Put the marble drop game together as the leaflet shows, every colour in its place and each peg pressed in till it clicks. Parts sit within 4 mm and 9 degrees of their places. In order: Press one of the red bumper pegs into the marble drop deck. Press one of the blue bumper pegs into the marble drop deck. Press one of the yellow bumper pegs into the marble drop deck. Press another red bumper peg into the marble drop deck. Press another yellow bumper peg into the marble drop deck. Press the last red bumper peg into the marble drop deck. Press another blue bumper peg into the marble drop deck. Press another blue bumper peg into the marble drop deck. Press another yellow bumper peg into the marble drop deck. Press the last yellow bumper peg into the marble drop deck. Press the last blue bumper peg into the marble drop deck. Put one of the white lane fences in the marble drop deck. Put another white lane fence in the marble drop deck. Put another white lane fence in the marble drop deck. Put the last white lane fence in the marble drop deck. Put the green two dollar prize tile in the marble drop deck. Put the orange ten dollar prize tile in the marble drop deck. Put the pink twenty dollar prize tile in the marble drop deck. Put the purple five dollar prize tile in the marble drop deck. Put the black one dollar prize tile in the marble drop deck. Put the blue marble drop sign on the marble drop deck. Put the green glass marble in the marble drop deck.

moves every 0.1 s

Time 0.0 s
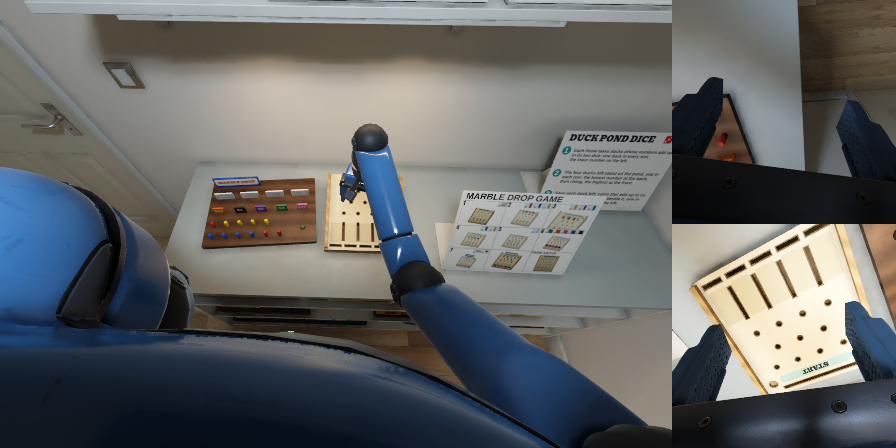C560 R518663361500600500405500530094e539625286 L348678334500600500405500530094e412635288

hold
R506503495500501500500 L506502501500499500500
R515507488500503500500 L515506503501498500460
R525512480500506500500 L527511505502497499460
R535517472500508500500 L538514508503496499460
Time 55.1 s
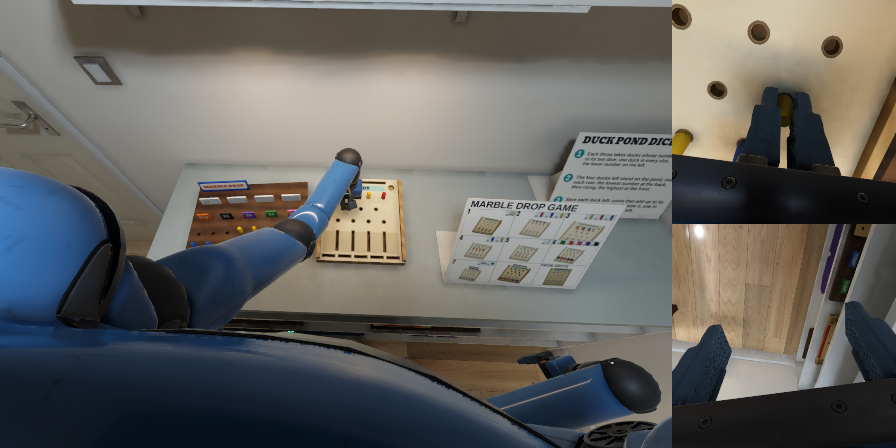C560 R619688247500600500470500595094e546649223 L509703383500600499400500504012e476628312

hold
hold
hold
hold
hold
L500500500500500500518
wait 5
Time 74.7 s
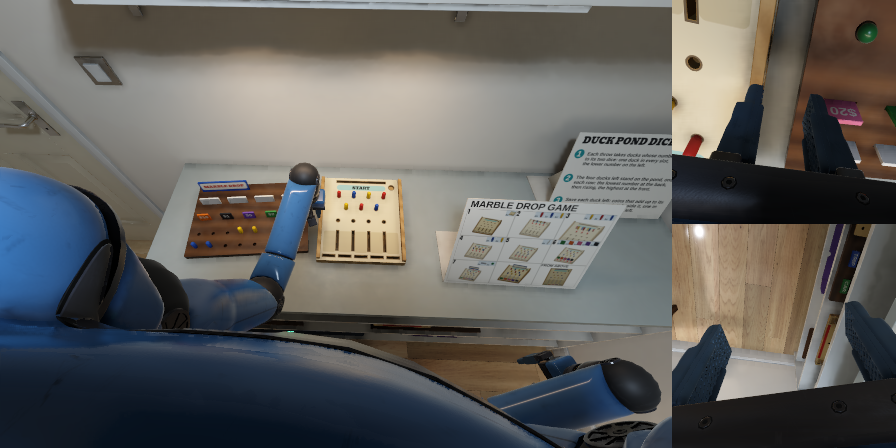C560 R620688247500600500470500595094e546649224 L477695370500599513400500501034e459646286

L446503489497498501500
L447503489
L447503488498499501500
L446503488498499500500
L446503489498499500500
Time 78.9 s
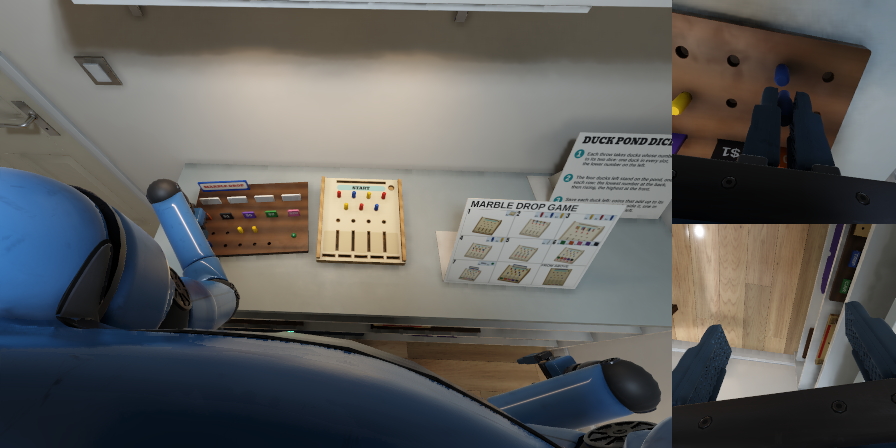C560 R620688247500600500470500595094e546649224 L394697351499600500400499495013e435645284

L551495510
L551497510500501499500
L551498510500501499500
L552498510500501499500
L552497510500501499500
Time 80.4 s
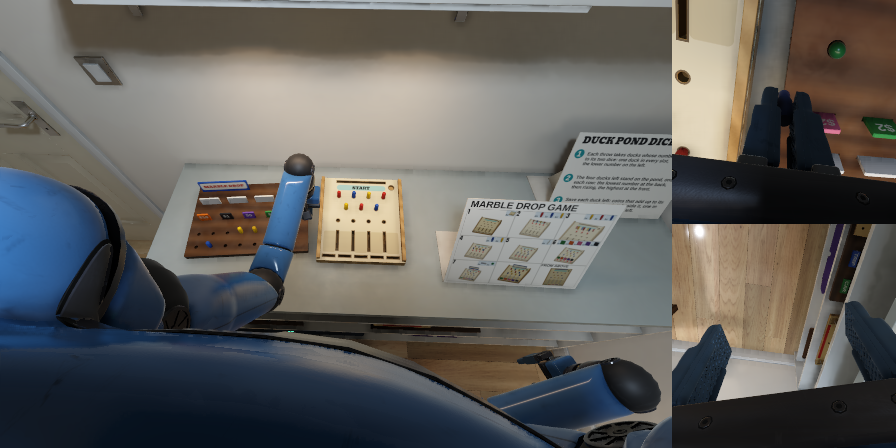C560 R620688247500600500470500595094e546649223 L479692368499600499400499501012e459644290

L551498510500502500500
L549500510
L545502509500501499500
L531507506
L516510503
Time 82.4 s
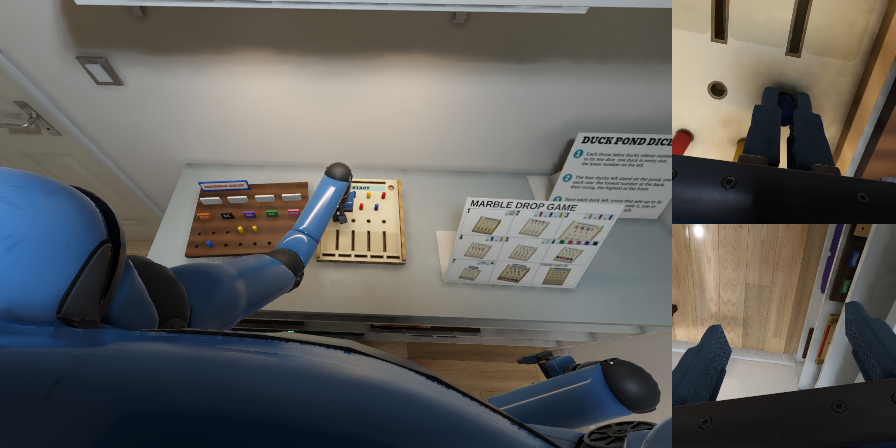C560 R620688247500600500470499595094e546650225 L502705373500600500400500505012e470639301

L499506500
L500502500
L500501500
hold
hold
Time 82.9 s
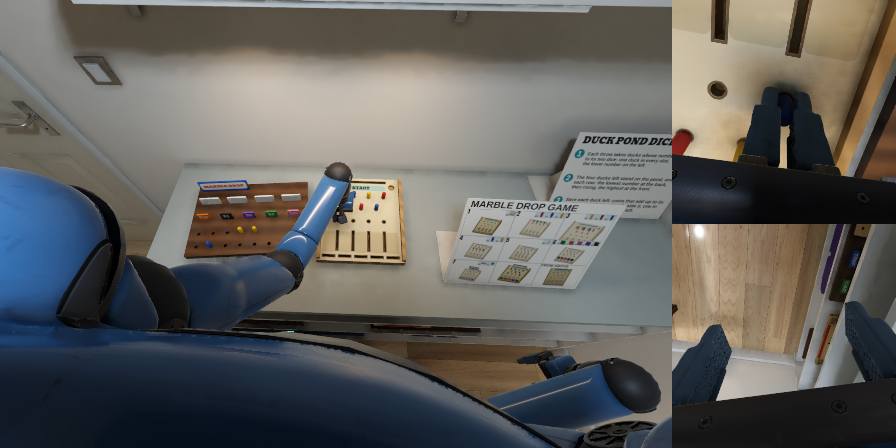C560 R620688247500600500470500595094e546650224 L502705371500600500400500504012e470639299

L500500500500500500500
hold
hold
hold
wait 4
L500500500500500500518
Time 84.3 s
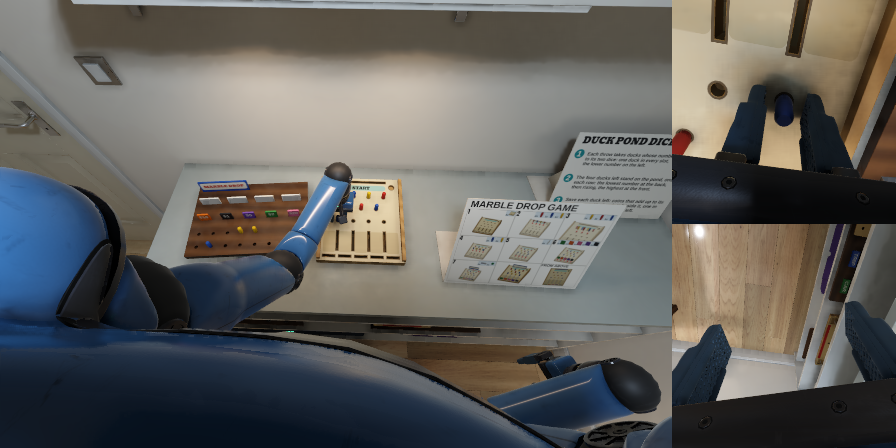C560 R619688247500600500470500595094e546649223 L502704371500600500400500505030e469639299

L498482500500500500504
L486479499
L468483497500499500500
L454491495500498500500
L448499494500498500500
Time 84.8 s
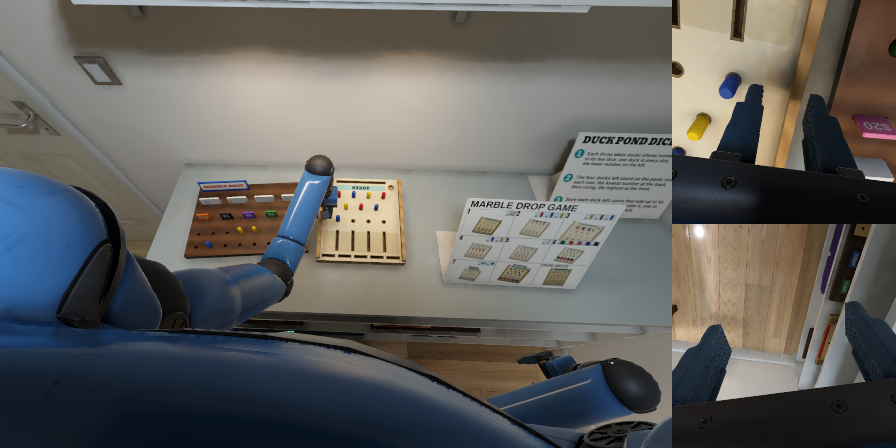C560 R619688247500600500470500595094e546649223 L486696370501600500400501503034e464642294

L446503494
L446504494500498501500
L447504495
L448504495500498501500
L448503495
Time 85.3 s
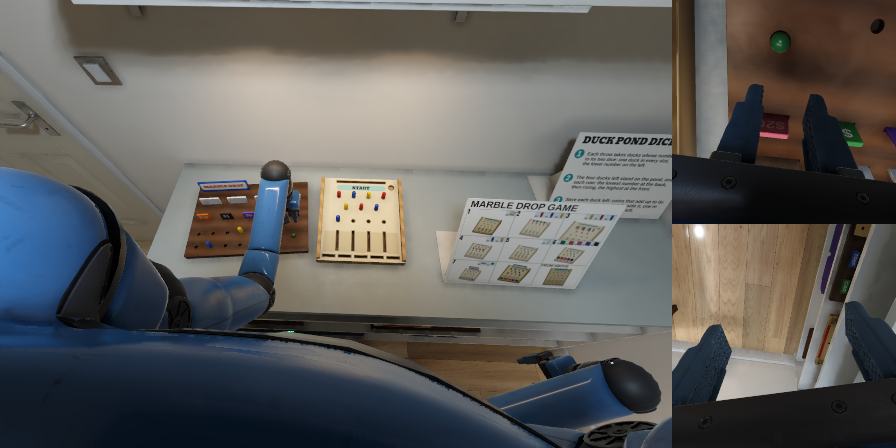C560 R619688247500600500470500595094e546649223 L457698367500600500400500499034e454645288

L447504494500498500500
L447504494
L447504495500499501500
L448503495500498501500
L448503495
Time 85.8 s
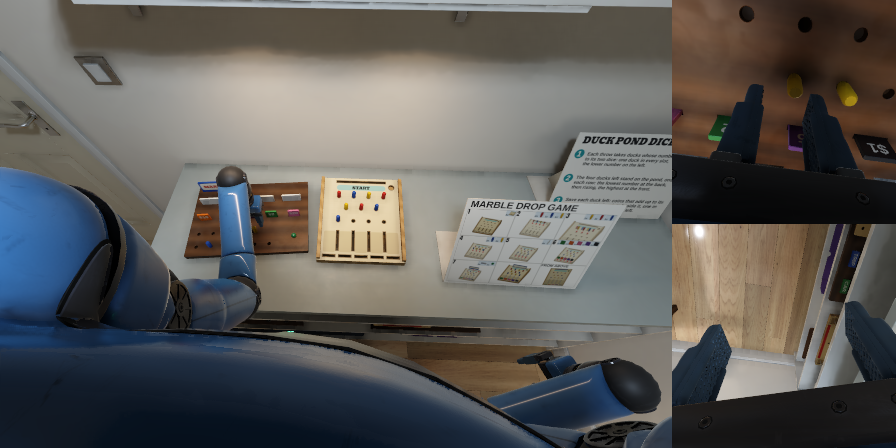C560 R620688247500600500470500595094e546649223 L428700364501600500400501496034e447646286

L456504496500499501500
L469504497500499501500
L483503498
L494501499
hold
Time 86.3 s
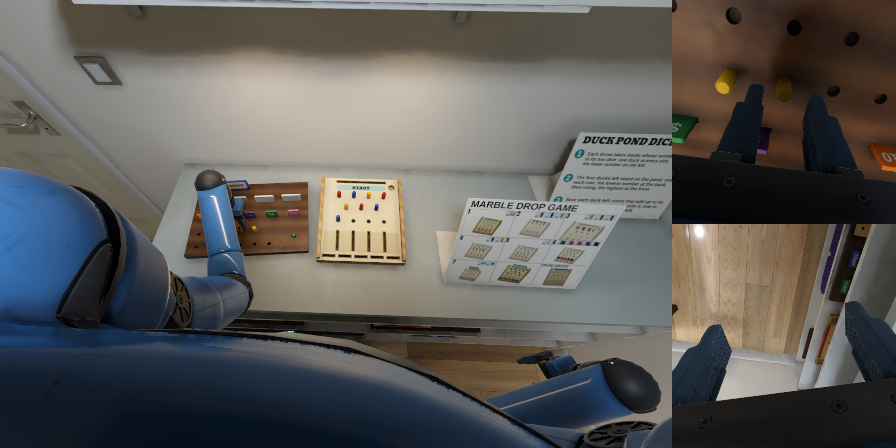C560 R620688247500600500470500595094e546649223 L416702363500600500400500495034e442645287

hold
L500501500
L500508500
L500516500500499500500
L500518499
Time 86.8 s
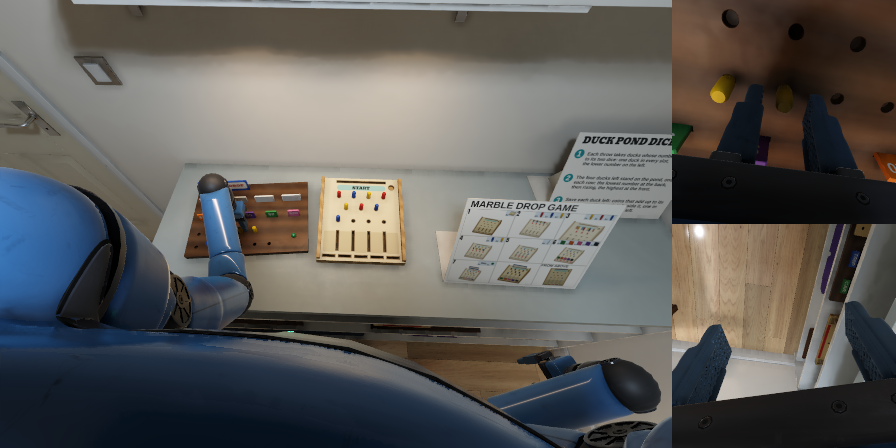C560 R620688247500600500470500595094e546649223 L416707363500600500400500495034e442645287

L500515499
L500508500
L500502500
hold
L500500500500500500466
hold
L500499500
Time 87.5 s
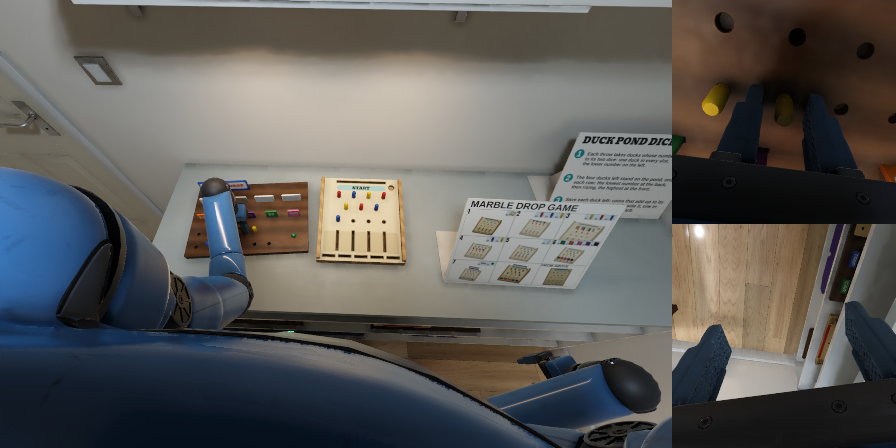C560 R620688247500600500470500595094e546649223 L416710363500600500400500494034e442645287

hold
hold
hold
L500498500
L501489500
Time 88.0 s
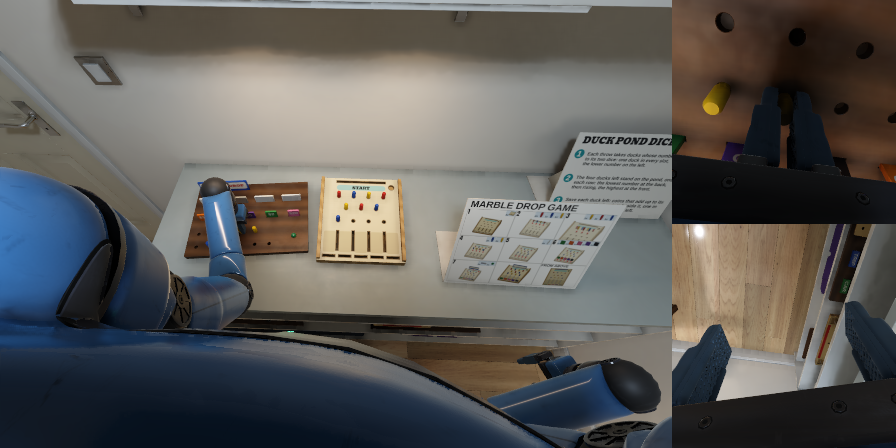C560 R620688247500600500470500595094e546649223 L416710363500600500400500494012e442645287

L503478500
L514472501
L528471502499501500500
L540479503499502500500
L548489504
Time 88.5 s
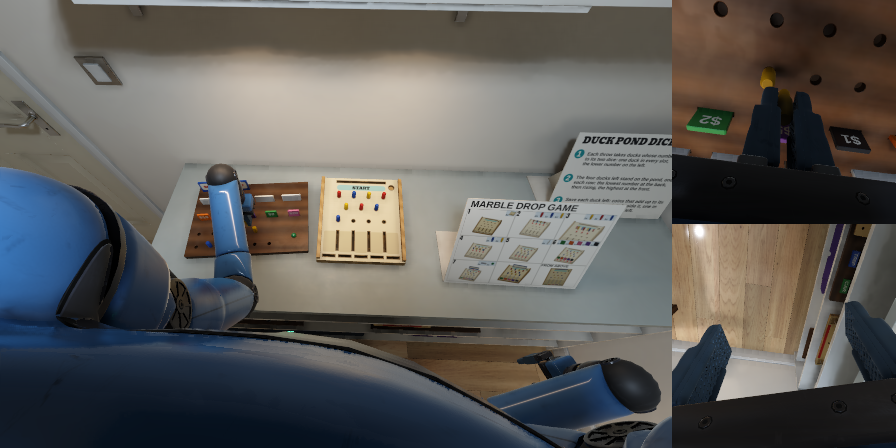C560 R620688247500600500470500595094e546649224 L428697364499600500400499496012e446646286

L551495504500501499500
L550496505
L550496505500501499500
L551495505
L551496504500501500500
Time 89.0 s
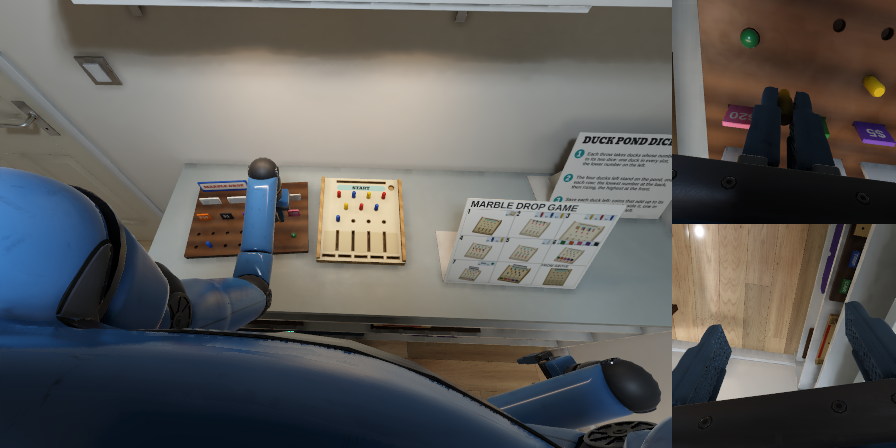C560 R620688247500600500470500595094e546649223 L455694366500600500400500498012e453645287

L551496504500502500500
L551496504500502499500
L551496505500502499500
L551496505
L550496505500501499500
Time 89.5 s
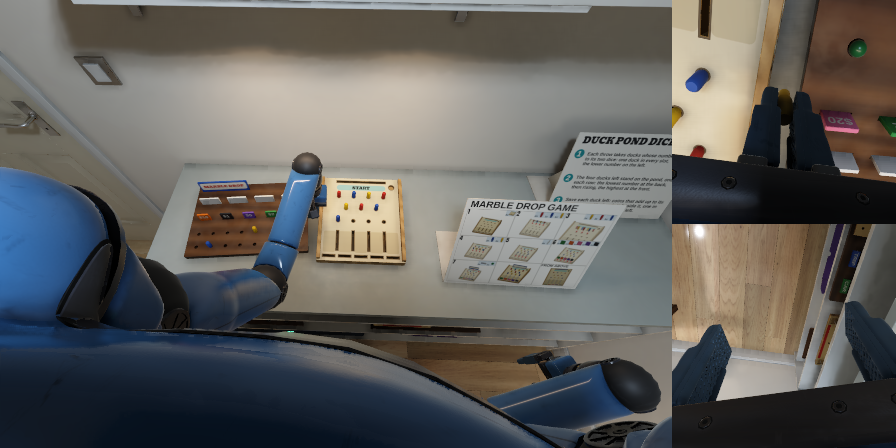C560 R620688247500600500470500595094e546649223 L484692369499600500400499501012e462643292

L551497504500502499500
L550497504
L549499504500501500500
L545502504500501500500
L531507503
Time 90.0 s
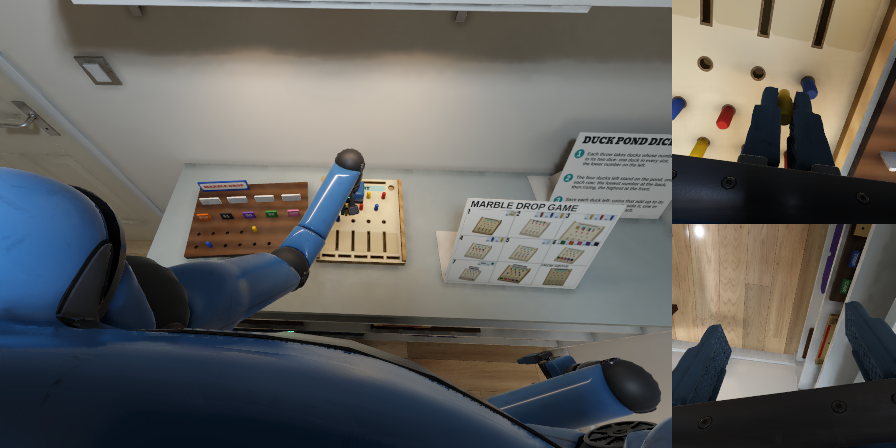C560 R619688247500600500470500595094e546649223 L511692371499600500400499503012e474637300

L516511502501501499500
L506508501
hold
hold
hold
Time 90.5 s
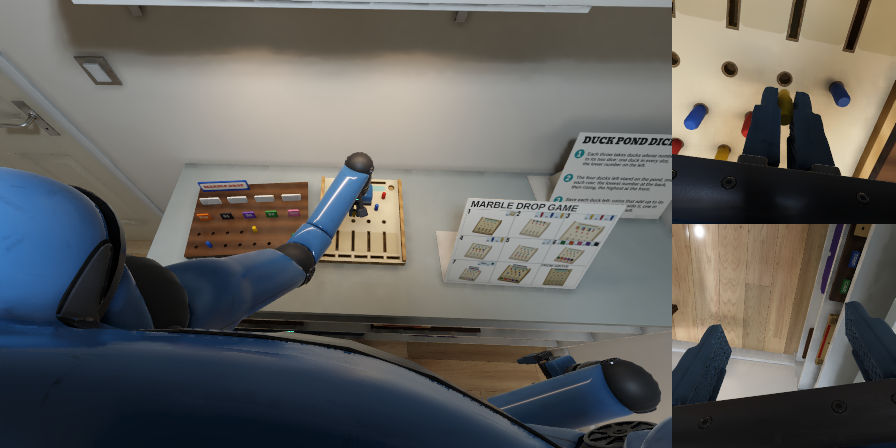C560 R620688247500600500470500595094e546649223 L515695371500600501400500504012e476636301

L499508499499500500500
L499515499
L499515500
L499512500
L500512499
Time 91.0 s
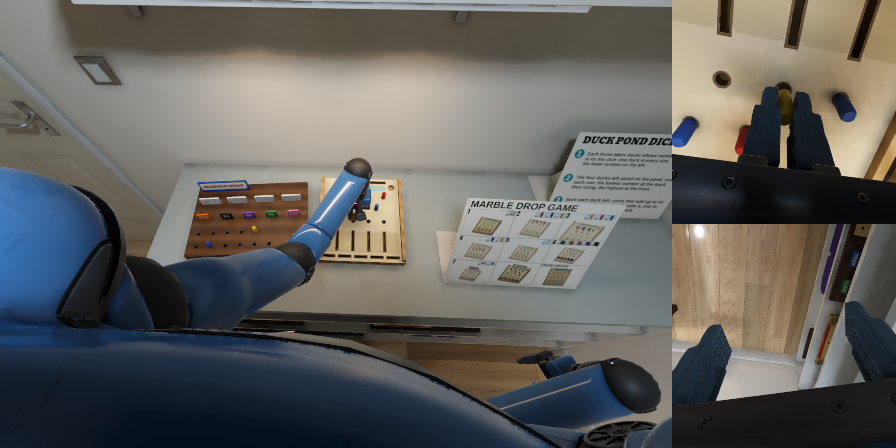C560 R619688246500600500470500595094e546649223 L515701371500600499400500504012e476635302

L500513499
L499514500
L499515500
L499514500
L499510500
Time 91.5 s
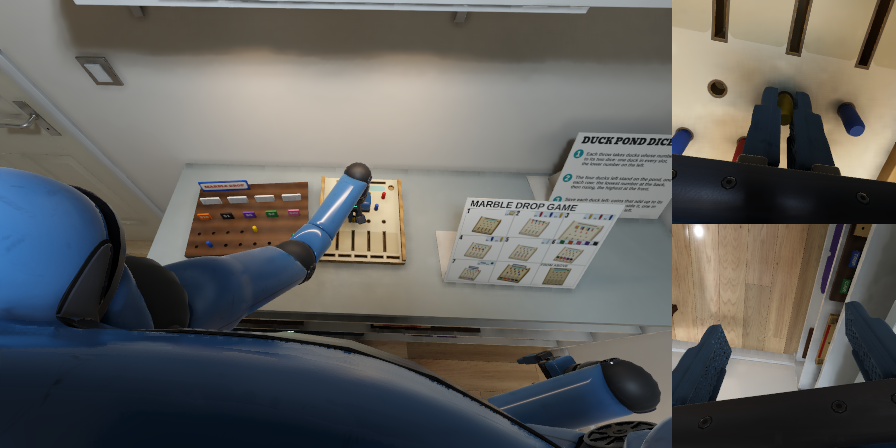C560 R620688247500600500470500595094e546650225 L515705372500600500400500504012e477635304

L499506500
L499502500
hold
L499501500
hold
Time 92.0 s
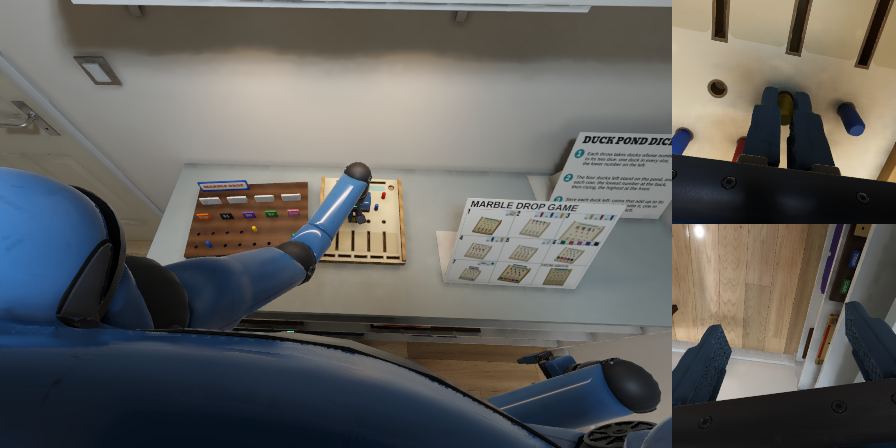C560 R619688247500600500470500595094e546649224 L515705371500600499400500504012e476635302

hold
L499501500500500500518
hold
hold
hold
hold
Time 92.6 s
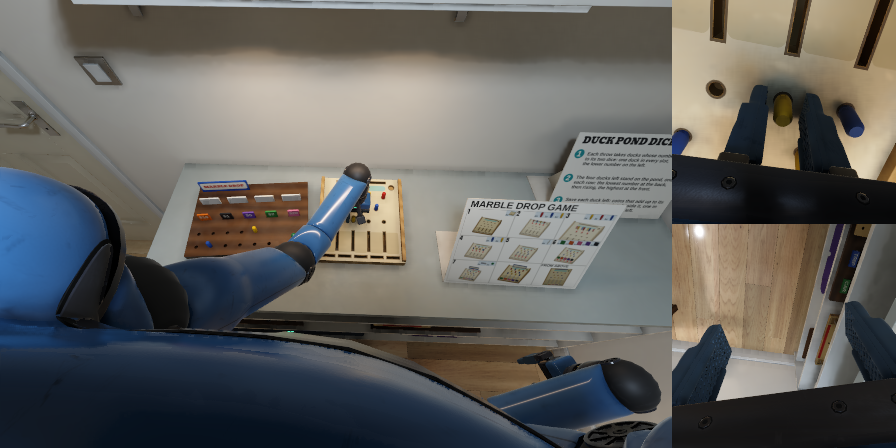C560 R620688247500600500470500595094e546649223 L515705371500600500400500504030e476635302

hold
L500498500
L499488499
L495478499500500500504
L479479498500499500500
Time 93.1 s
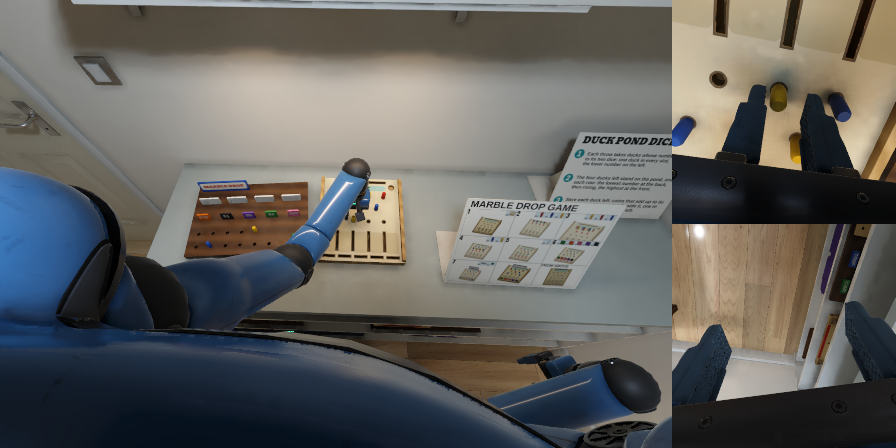C560 R619688247500600500470500595094e546649223 L513699371500600500400500504030e475636301

L461485497
L450493495500499501500
L446499495500498501500
L446502494499498500500
L446503495499498500500
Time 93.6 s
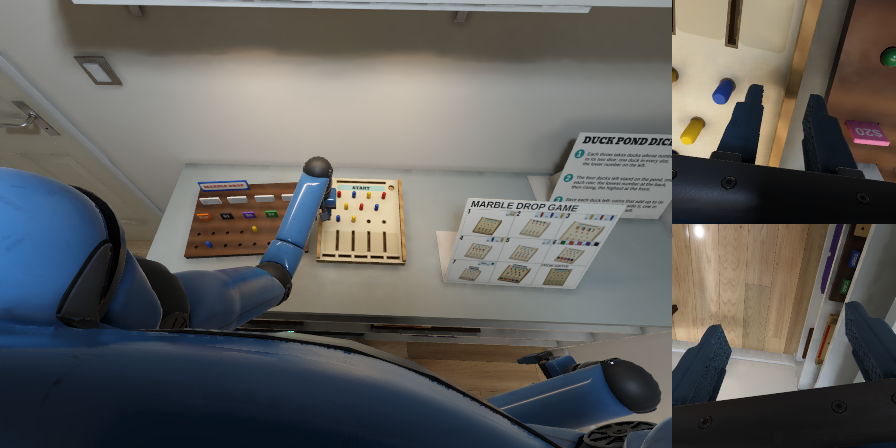C560 R620688247500600500470500595094e546649223 L485696368501600499400501501034e463643293

L447504495500498501500
L447505495500498501500
L447505495
L447504495500499500500
L446504495500498500500
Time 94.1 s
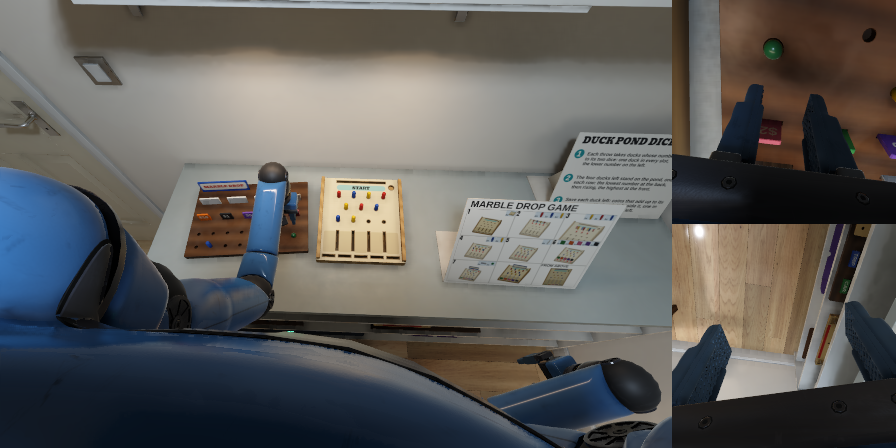C560 R620688247500600500470500595094e546649223 L456699365501600499400501498034e454646287

L447504495500498501500
L448504495
L451505495500499501500
L461505496500498501500
L474504498
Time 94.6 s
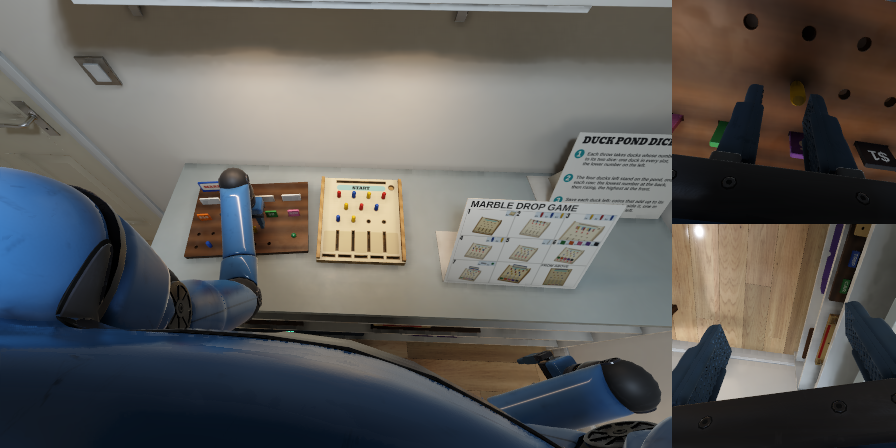C560 R620688247500600500470500595094e546649223 L431702363500600499400500495034e447646285

L487502499
hold
hold
hold
L500500500
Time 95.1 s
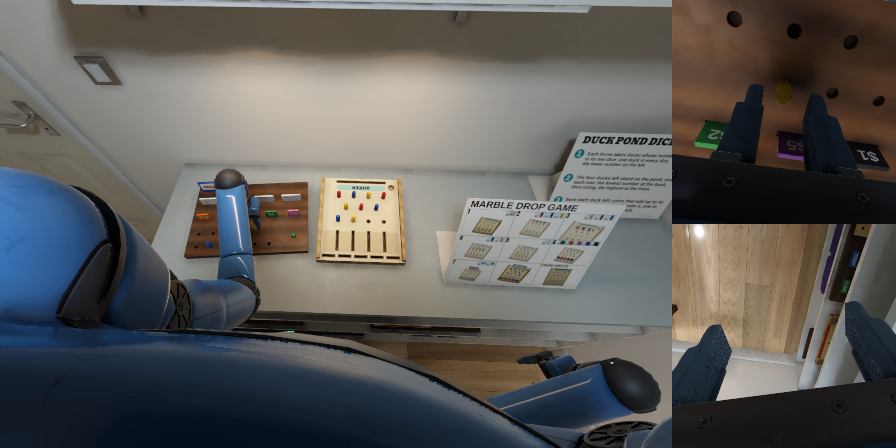C560 R619688247500600500470500595094e546649223 L429702363500600499400500495034e446646285

L500502500
L500509500
L500516501501500499500
L500518501
L500515501
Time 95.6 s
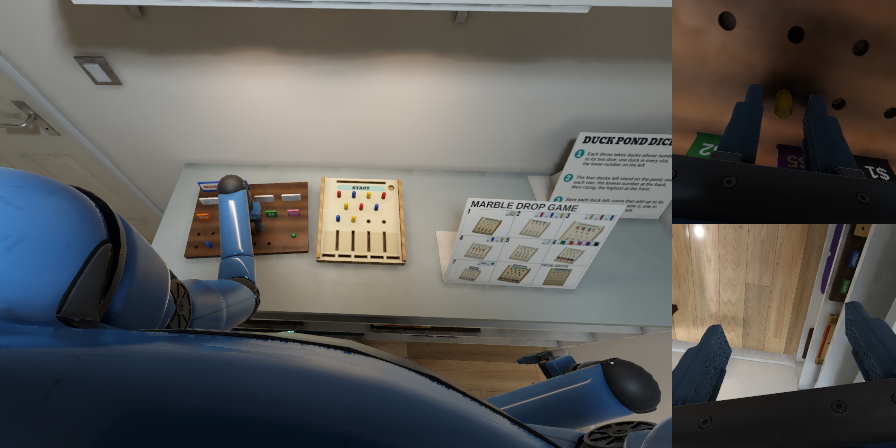C560 R619688247500600500470500595094e546649223 L429709363501600500400501495034e446646285

L500508501
L500502500
hold
L500500499500500500466
hold
hold
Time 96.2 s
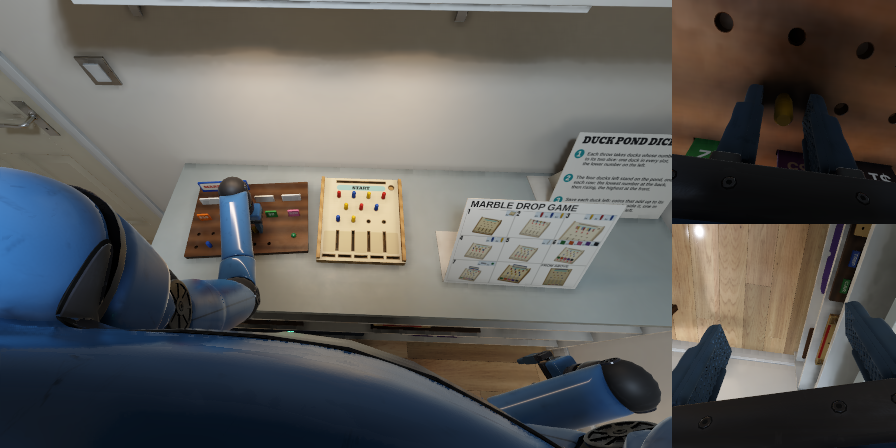C560 R619688247500600500470500595094e546649223 L429710363500600500400500495034e446646285

hold
hold
hold
hold
hold
L501498500
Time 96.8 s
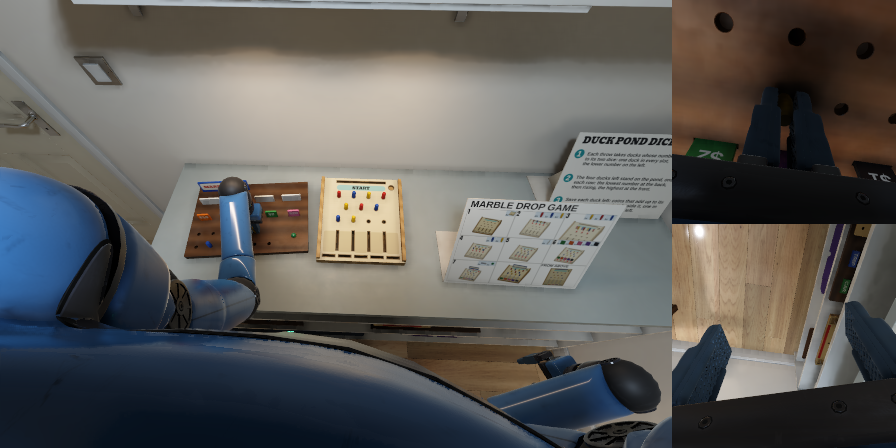C560 R620688247500600500470500595094e546649223 L429710363500600500400501495013e446646285

L501489500
L504479500
L518477502
L534479503500501500500
L545485503
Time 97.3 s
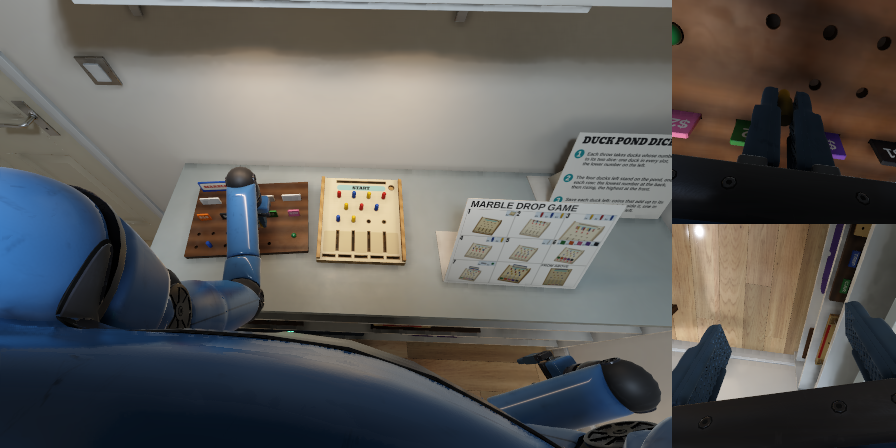C560 R620688247500600500470500595094e546649223 L439700364500600501400500495012e448646285

L550490503500501500500
L551492503500502500500
L550492504
L550492504500501499500
L550493503499501499500
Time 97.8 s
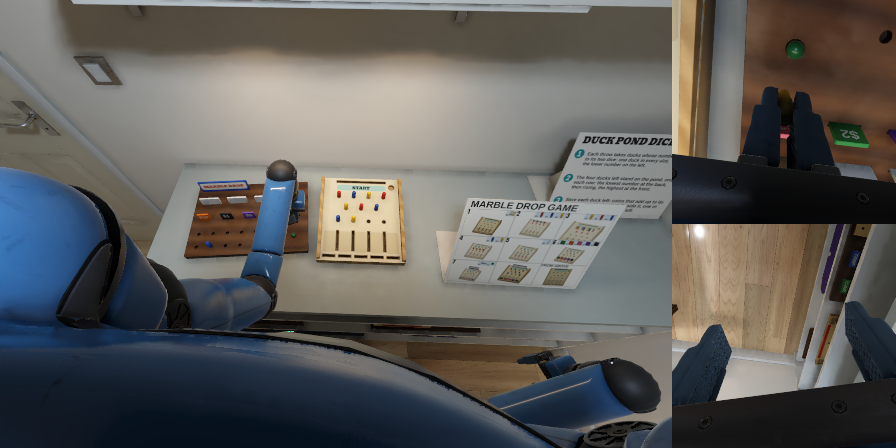C560 R620688247500600500470500595094e546649223 L467695366500600501400500498012e455646287

L550492504500501499500
L550492504500502499500
L550493504
L550494503500502500500
L551494503
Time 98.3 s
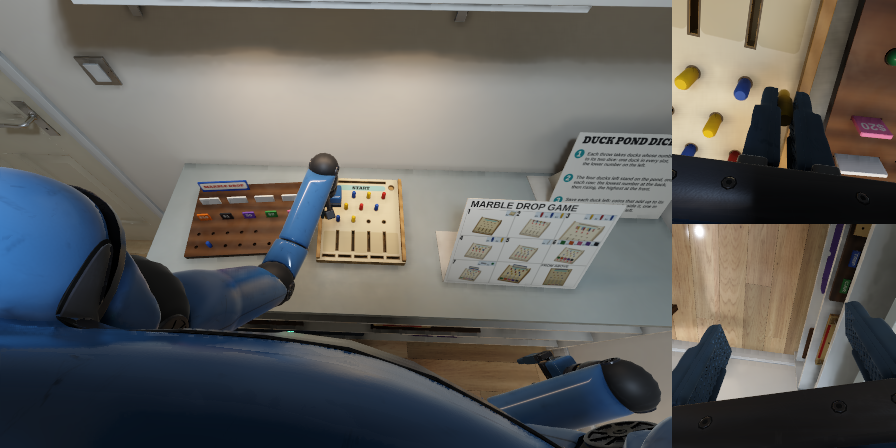C560 R620688247500600500470500595094e546649223 L495692368499600500400499501012e465642293

L551495504500501499500
L550497504500502499500
L550498504
L548500504
L544503503500501499500
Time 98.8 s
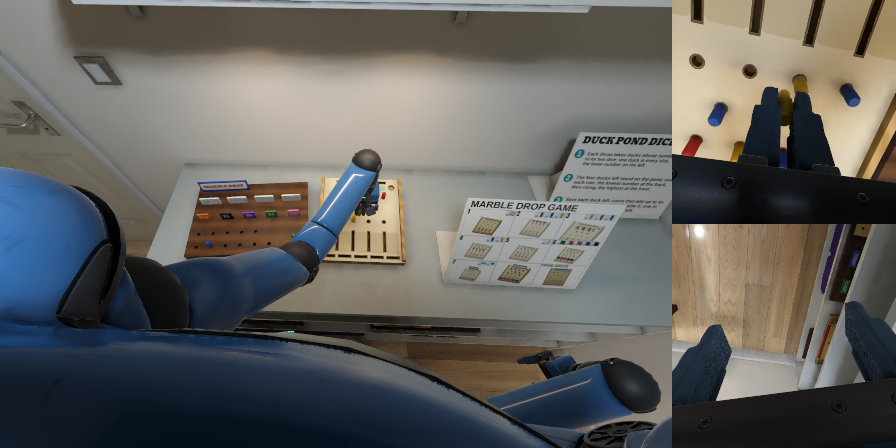C560 R619688247500600500470500595094e546649223 L522691370500600500400500503012e478635302

L531508502
L516511501
L505508500
hold
hold
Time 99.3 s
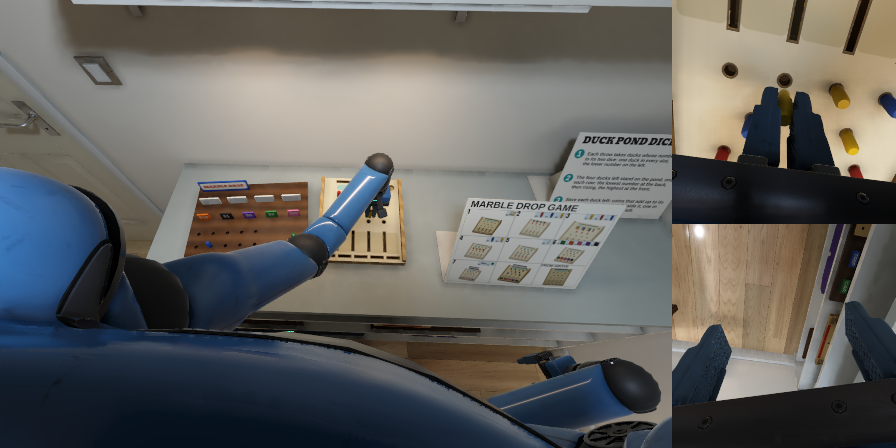C560 R620688247500600500470500595094e546649223 L529695370501600500400501504012e483631304

hold
L500507500500501501500
L500515500
L500516500
L499513500
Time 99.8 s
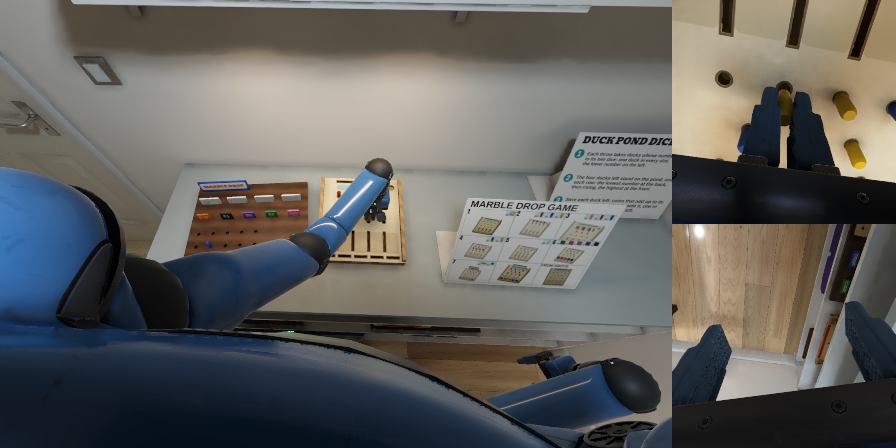C560 R619688246500600500470500595094e546649223 L528700370500600500400500504012e484630305

L499512500
L499512500
L499513500
L499515500
L499513500
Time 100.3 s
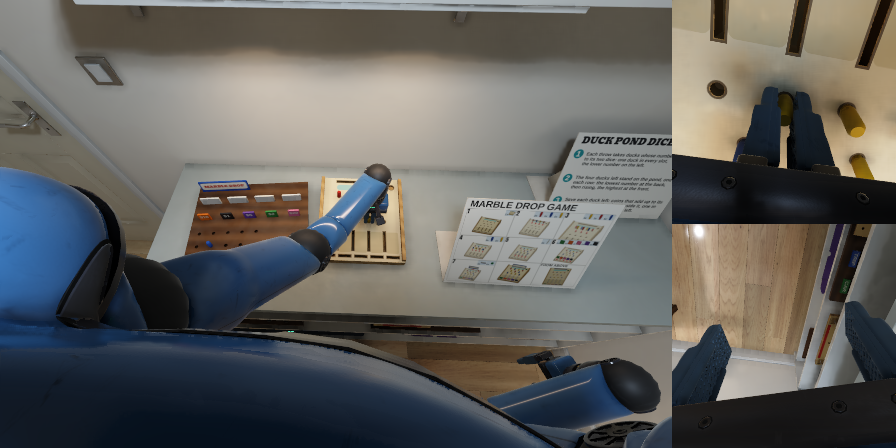C560 R620688247500600500470500595094e546650224 L529705372500600500400500504013e485629307

hold
L499505500
L499501500
L499500500
hold
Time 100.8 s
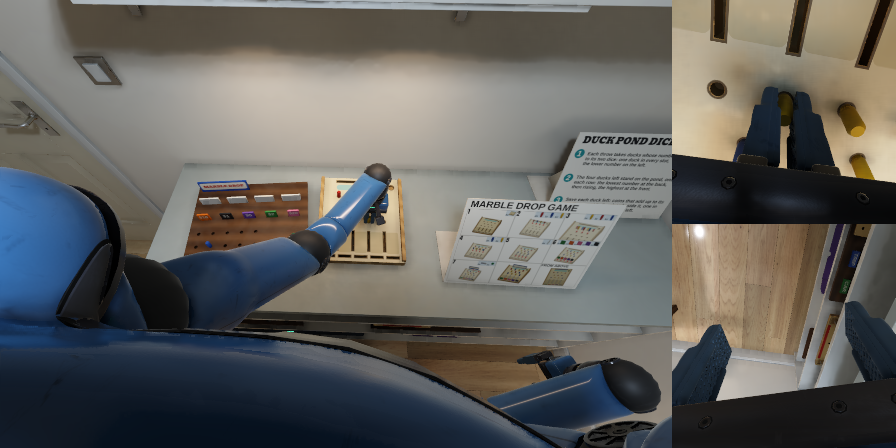C560 R619688246500600500470500595094e546649223 L528705370500600500400500504012e484630306

hold
L499500500501500500518
hold
hold
hold
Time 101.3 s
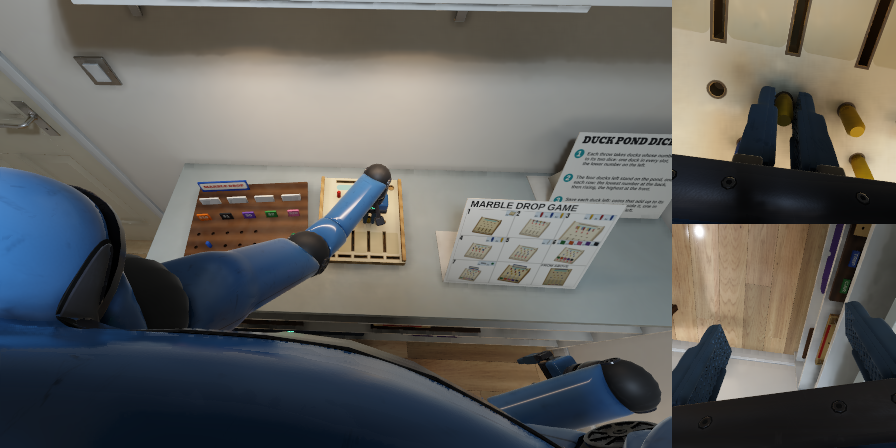C560 R619688247500600500470500595094e546649223 L528705370500600501400500504024e484630305

hold
hold
L500498500
L500488500
L496478499500500500504
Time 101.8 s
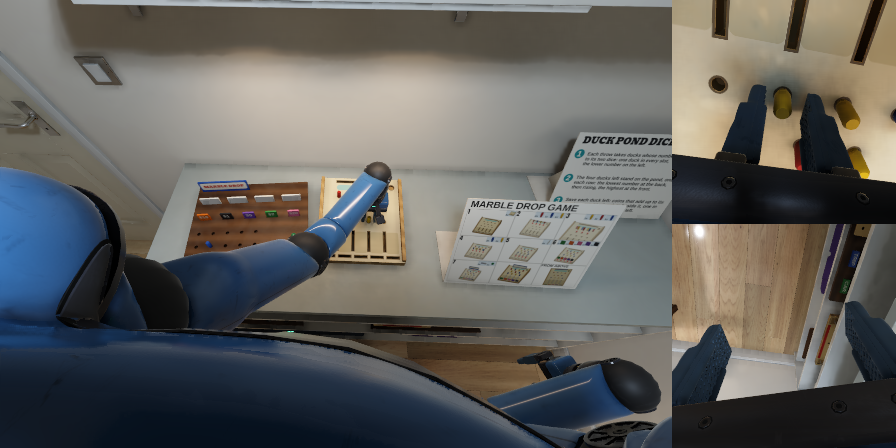C560 R619688246500600500470500595094e546650223 L528701370500600501400500504030e484631305

L478478497
L459484494
L448493491499499500500
L445498491
L444501491500499501500
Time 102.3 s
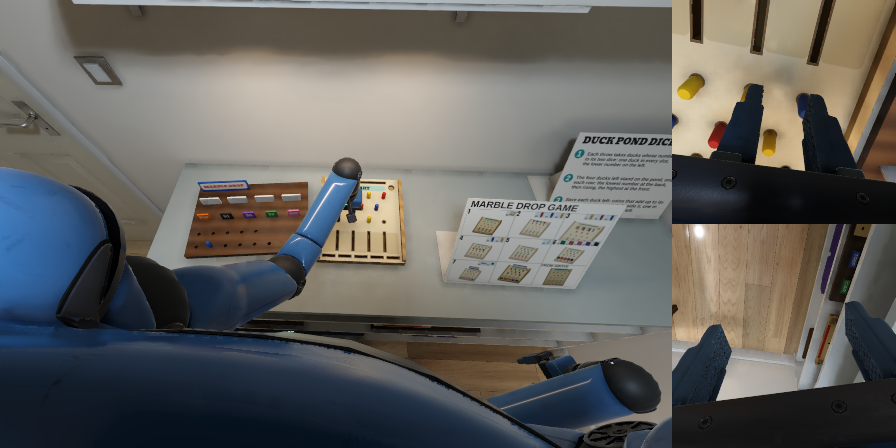C560 R620688247500600500470500595094e546650223 L505696367500600501400500503034e471640296

L445501491500499501500
L445502491
L445502491500499501500
L445503491500498501500
L445503491
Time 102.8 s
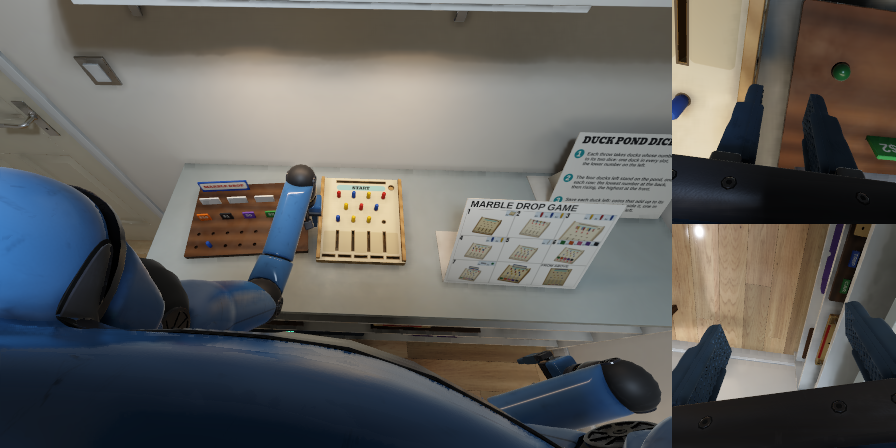C560 R619688247500600500470500595094e546649223 L474697362500600501400500501034e458646285

L445502492500499500500
L445502492500499500500
L446503491499499501500
L446503491500499501500
L445503492500499501500
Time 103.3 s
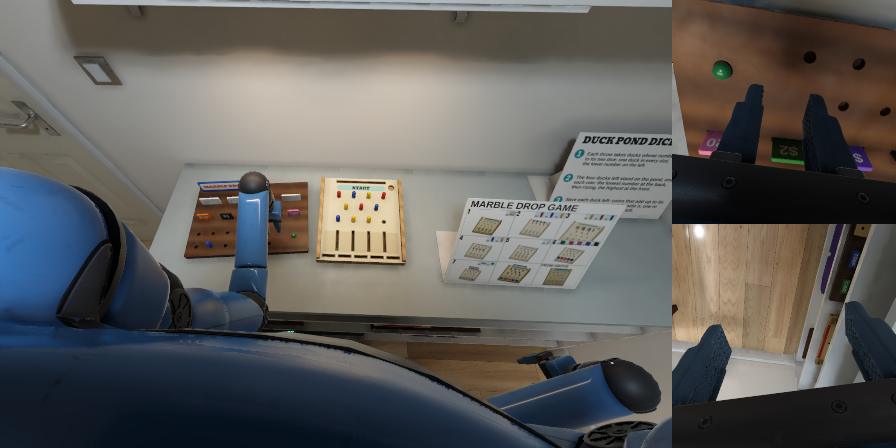C560 R619688247500600500470500595094e546649223 L444698357500600501400500499034e451648278

L445503492500499501500
L445502492500499500500
L445502492500499500500
L446502493500499501500
L446503492500498501500
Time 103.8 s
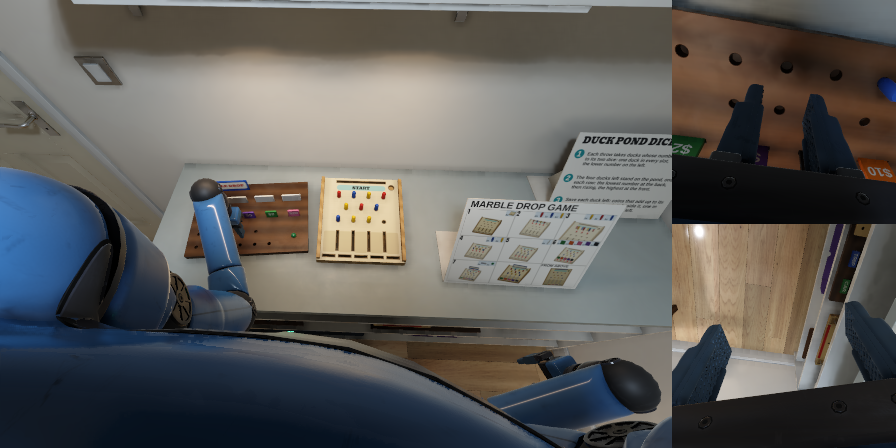C560 R620688247500600500470500595094e546649223 L414700353500600501400500497034e445647278

L446503492
L448503493
L459503494
L472503496500499501500
L486502498
